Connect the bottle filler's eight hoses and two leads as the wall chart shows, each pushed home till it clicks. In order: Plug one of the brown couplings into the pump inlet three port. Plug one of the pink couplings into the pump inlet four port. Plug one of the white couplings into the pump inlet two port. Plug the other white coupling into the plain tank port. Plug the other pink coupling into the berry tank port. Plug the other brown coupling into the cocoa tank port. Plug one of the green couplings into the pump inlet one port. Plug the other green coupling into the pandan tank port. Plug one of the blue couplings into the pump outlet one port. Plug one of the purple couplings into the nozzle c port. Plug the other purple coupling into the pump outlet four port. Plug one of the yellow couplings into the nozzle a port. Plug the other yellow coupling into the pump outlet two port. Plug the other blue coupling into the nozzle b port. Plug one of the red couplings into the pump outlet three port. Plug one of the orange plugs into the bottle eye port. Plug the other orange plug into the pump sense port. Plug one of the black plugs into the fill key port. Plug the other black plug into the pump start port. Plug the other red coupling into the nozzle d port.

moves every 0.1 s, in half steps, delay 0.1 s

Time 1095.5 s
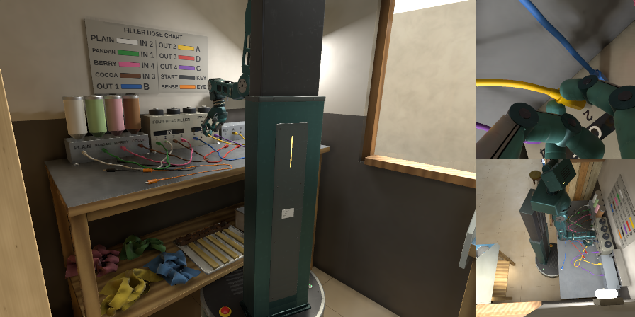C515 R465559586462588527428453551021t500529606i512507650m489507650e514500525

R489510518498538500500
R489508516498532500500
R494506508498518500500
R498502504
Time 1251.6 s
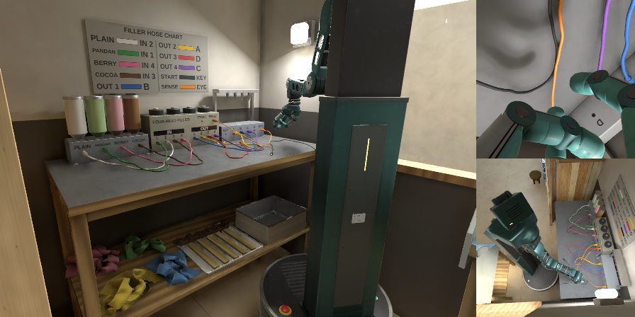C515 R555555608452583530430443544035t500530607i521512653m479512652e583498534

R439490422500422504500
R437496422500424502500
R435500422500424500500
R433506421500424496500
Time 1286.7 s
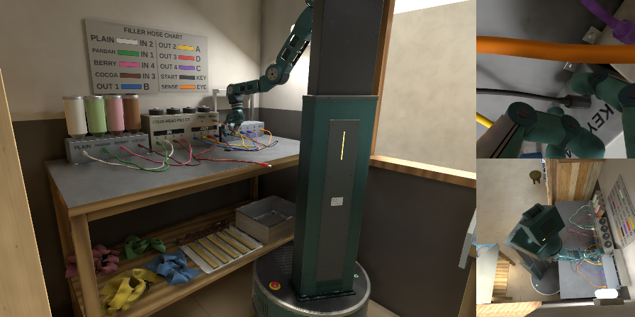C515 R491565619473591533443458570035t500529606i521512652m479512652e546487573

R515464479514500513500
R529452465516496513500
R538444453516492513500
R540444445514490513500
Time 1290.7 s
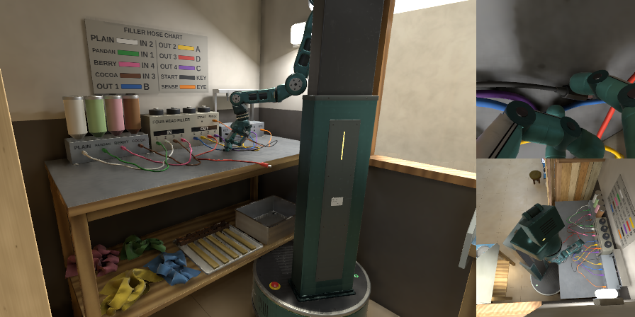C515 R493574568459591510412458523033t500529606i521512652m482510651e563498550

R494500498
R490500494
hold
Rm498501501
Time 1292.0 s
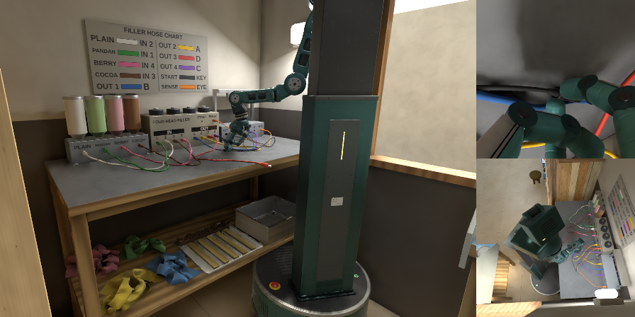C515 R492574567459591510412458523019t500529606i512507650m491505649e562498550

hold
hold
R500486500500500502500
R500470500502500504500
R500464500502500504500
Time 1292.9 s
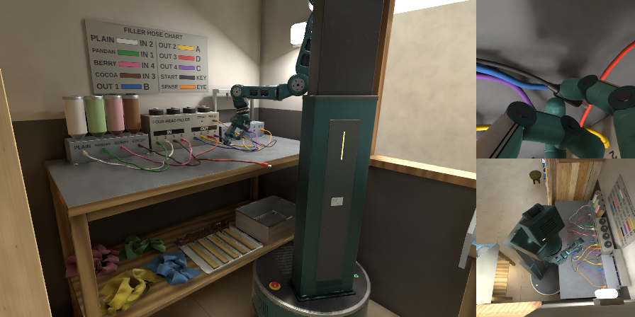C515 R492566567456589511414455523019t500529606i512507651m492505648e565499549

hold
hold
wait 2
R500500498
hold
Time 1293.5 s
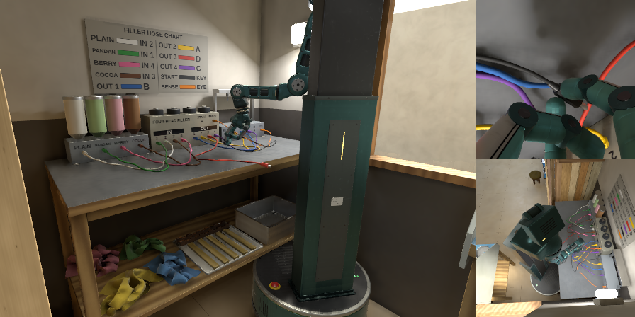C515 R492566567456589511414455523019t500529606i512507651m492505648e565499549

hold
hold
hold
R501502484500492500500
R499506468500482500500
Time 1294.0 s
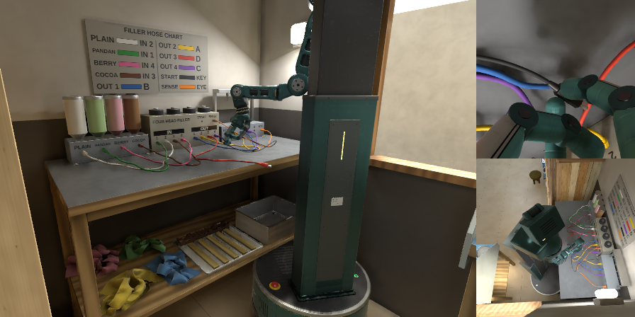C515 R491566566456589510414455522019t500529606i512507651m492505648e565499549

R499508460500478500500
R500512458500478500500
R499518464500478500500
R497520472500482498500
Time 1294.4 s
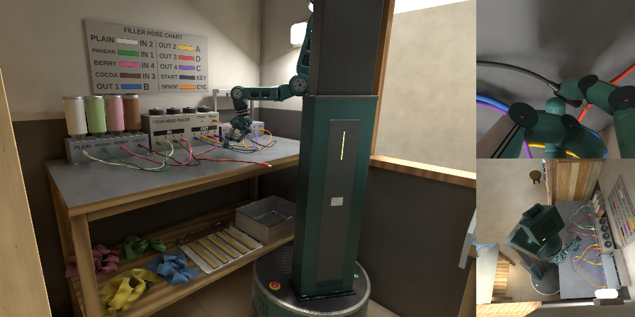C515 R491568557455589503411455508019t500529606i512507651m492505648e566499547

R497520476500486498500
R495520482500488498500
R496512490
hold
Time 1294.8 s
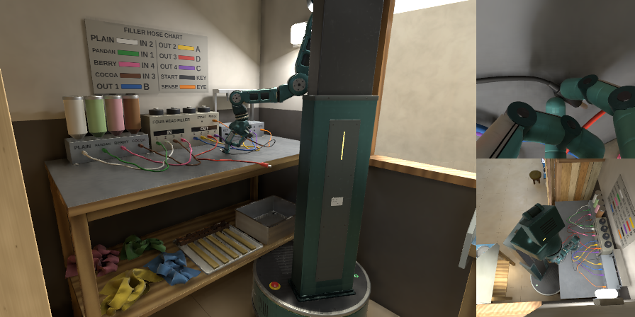C515 R490573553456590499410456498019t500529606i512507651m492505648e564499547

hold
hold
Ri495497496m503499497
Ri512507498m489507498
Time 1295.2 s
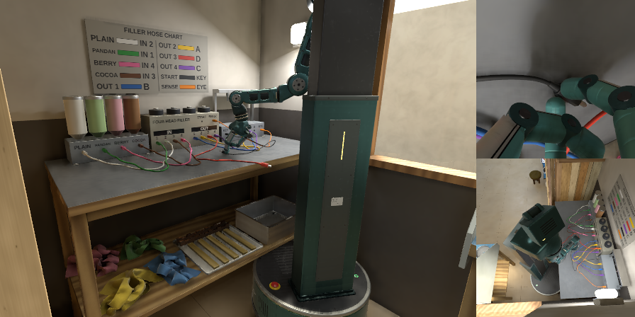C515 R490573552456590499410456498019t500529606i513507651m492505648e564499547

hold
Ri512507499m489506498
Ri504503502m490506504
Ri499499503m496503506
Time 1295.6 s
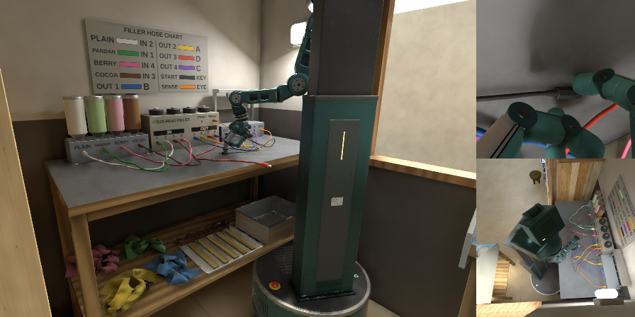C515 R490573552456590499410456498035t500529606i523514649m481511645e564499547

Ri497498503m500500505
Rm502499503
Ri498499501
hold
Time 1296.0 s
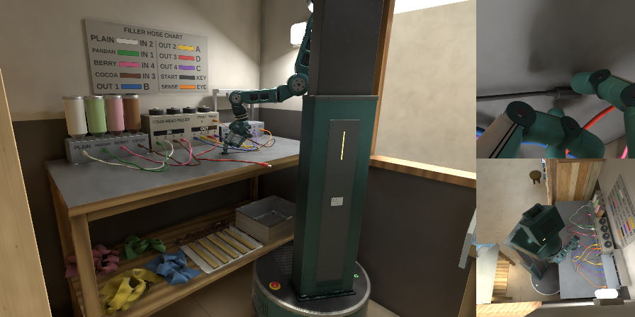C515 R490573552456590499410456498035t500529606i521512652m479512652e564499547

hold
R500502500500492500500
R500502502500486498500
R498502502500486498500
R498502502500486500500
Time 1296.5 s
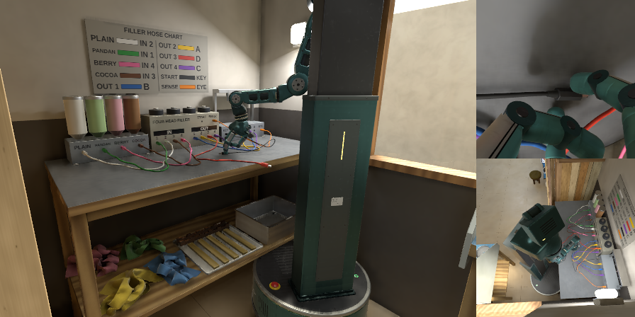C515 R490573553457590496410457493035t500529606i521512652m479512652e563499547

R498502502500486500500
R500502502500486498500
R500502502500486498500
R498502502500488498500
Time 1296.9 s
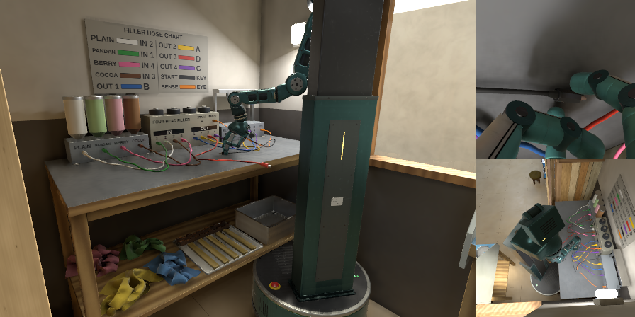C515 R490574553458591491411458483035t500529606i521512652m479512652e562498547

R498502502500492500500
hold
hold
hold
Ri485491497m515491498
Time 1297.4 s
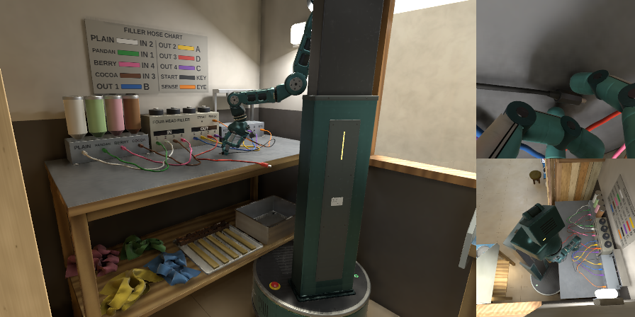C515 R490574553459591489412458479035t500529606i521512652m479512652e561498547

Ri478487489m521488490
Ri477487486m523487486
Ri478487484m522487484
R500500500i479488483m522487483
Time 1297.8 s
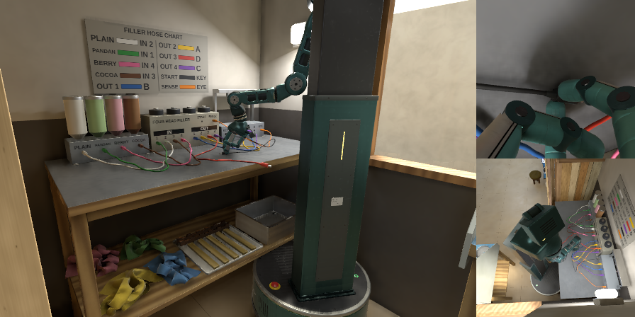C515 R490574553459591489412458479019t500529606i510506649m489507650e561498547

hold
hold
hold
hold
hold
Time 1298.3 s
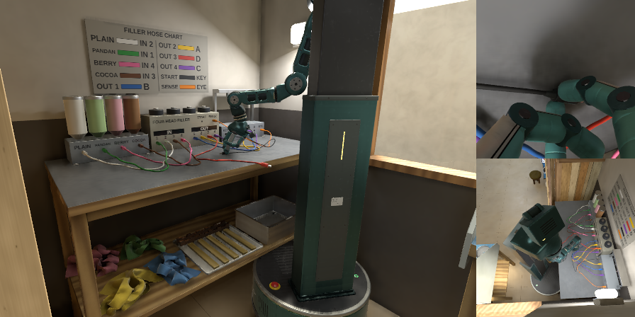C515 R490574553459591489412458479019t500529606i510506649m489506649e561498547

R500484500500500502500
R500468500500500504500
R502464500500500504500
R502468500500500504500
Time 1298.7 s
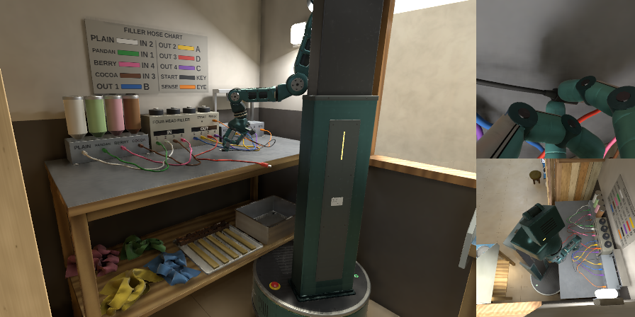C515 R490569553457590489413456479019t500529606i510506649m489506649e563499547

R500480500
hold
hold
hold
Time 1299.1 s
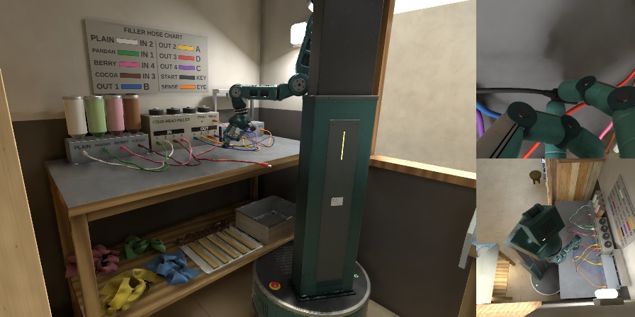C515 R490566553456589489413455479019t500529606i510506649m489506649e565499547

hold
hold
R500476502498502504500
R496450508498506506500
R485440525498520508500
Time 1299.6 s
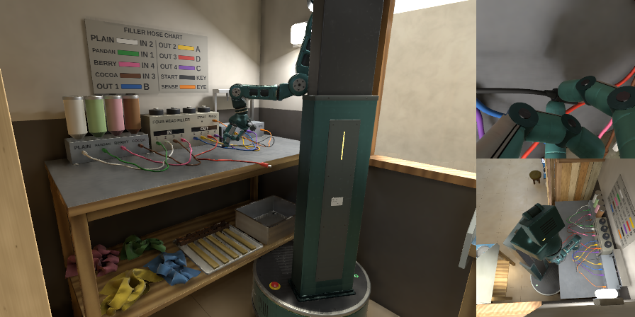C515 R490564553455589489414454479019t500529606i510506649m489506649e565499547

R472440543500534510500
R458444556500548510500
R452450566500556510500
R447454570502558510500
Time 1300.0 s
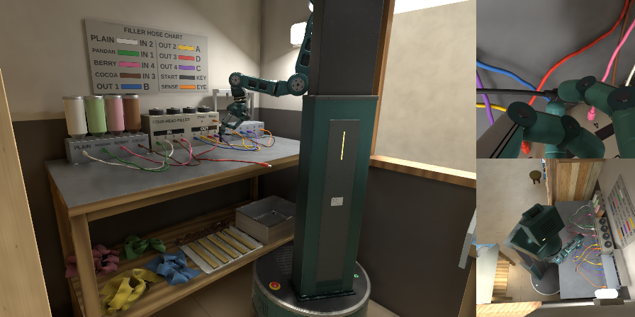C515 R484551562448585500415448500019t500529606i510506649m489506649e563499549

R447456572504558510500
R447460570502560508500
R450466566500560502500
R456480558496556494500
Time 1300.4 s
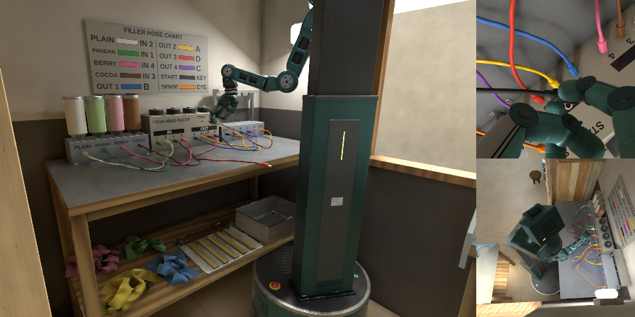C515 R472541578448582525427442536019t500529606i510506649m489506649e553495553

R464496547490548488500
R475508535487538485500
R483510523486528487500
R494506510492514494500
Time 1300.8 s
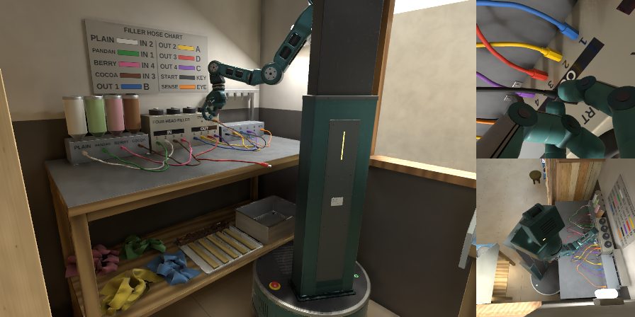C515 R465540589466587536441450564019t500529606i510506649m489506649e537486559

R500500502498504498500
hold
hold
R500500500
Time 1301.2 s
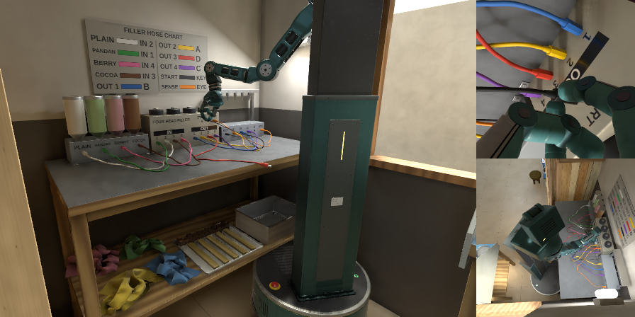C515 R464541590471589535444455569019t500529606i510506649m489506649e533484561

R498502504498500498500
R494506510494500496500
R490510512492500494500
R488512512492500494500
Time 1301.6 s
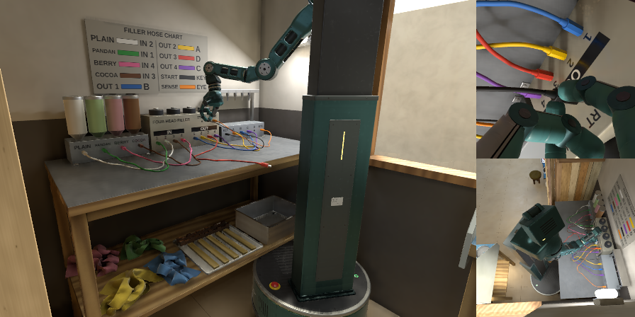C515 R464541591472590533443457570019t500529606i510506649m489506649e532482562

R490508512492500496500
R494502510
R496500508
R496500506
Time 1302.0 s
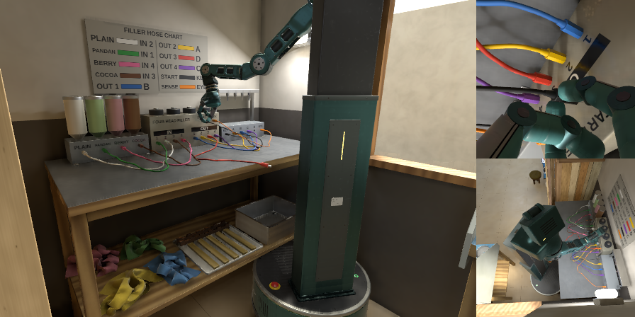C515 R461543593475593529442462572019t500529606i510506649m489506649e527477566

R496498506
R496498506
R496500506498500502500
R496500506492500510500
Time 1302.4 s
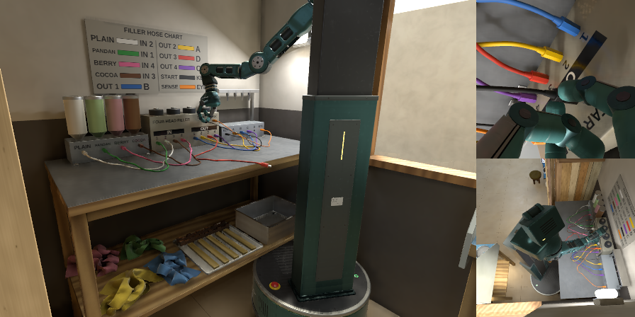C515 R461543595475593529442462572019t500529606i510506649m489506649e526476567

R498500506
R496498504502500498500
R494498504508500490500
hold
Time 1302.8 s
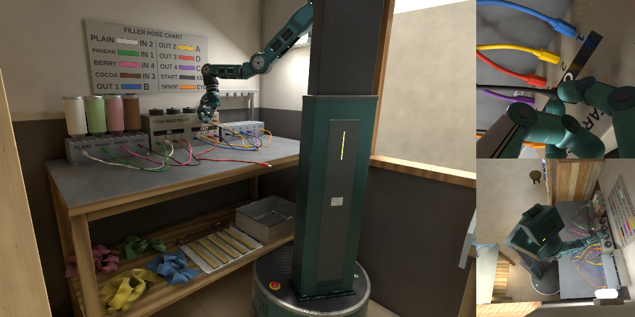C515 R460543595473593526443463573019t500529606i510506649m489507650e526475568

hold
hold
R496498508494500510500
R492498512489500516500
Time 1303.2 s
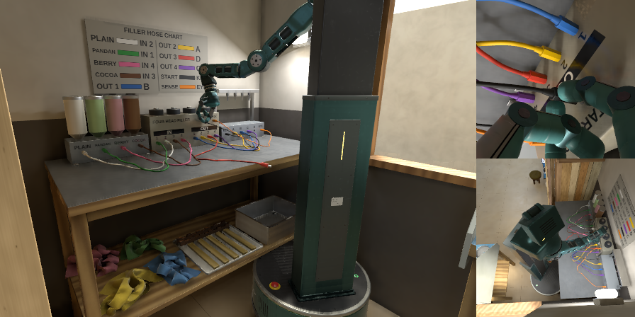C515 R460543595476593528442463572019t500529606i510506649m489507650e524474568

R488498512504500498500
R486500507521500477500
R486498507
R492498508500500502500
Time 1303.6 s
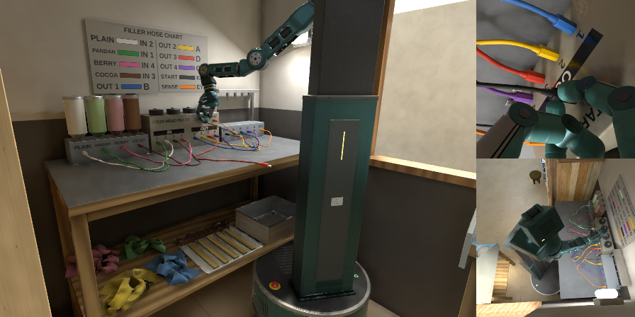C515 R459543596479593530440463571019t500529606i510506649m489507650e521470568

R500498506492500512500
R504500500
R504500498
hold
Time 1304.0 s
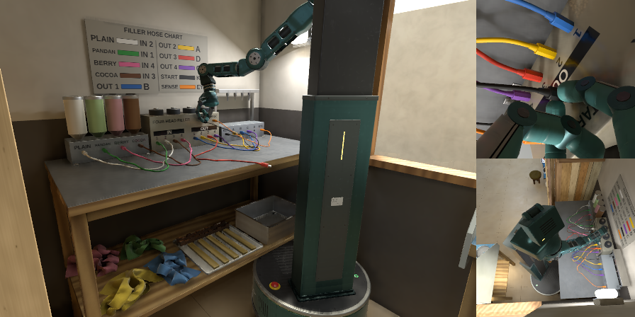C515 R459543597476593529442462572019t500529606i510506648m488507650e523472569

R502502496500500500500
R502500498
R502500498
hold
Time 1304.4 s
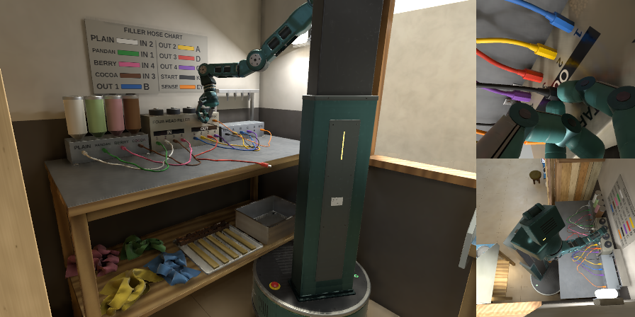C515 R459543597476593529442462572019t500529606i509505648m488507650e524473568

hold
hold
R498500504490500512500
R494500508483500519500
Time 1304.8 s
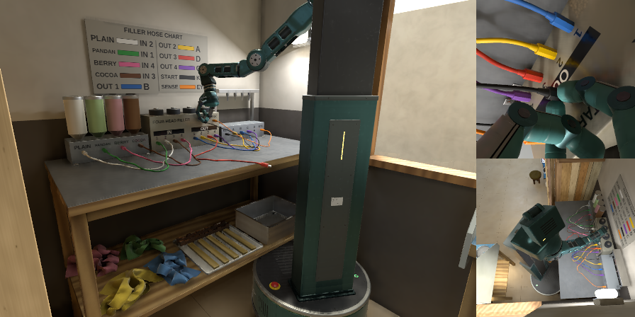C515 R459543597476593529442462572019t500529606i509505648m488507650e523473568

R490498510496500506500
R484498509515500487500
R482500509521498479500
R482500509521498481500
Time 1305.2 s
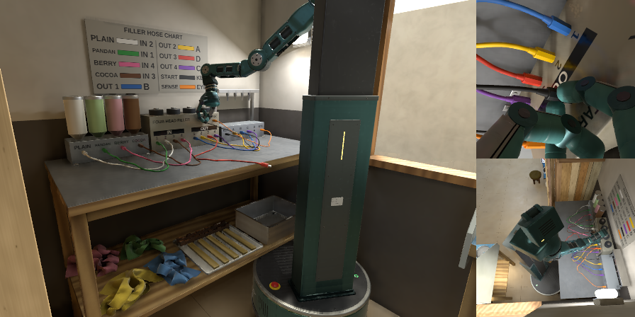C515 R459543597474593527443463573019t500529606i509505648m488507650e523471570

R484498509519500487500
R488496510504500500500
R492496512489500514500
R493498514481498521500
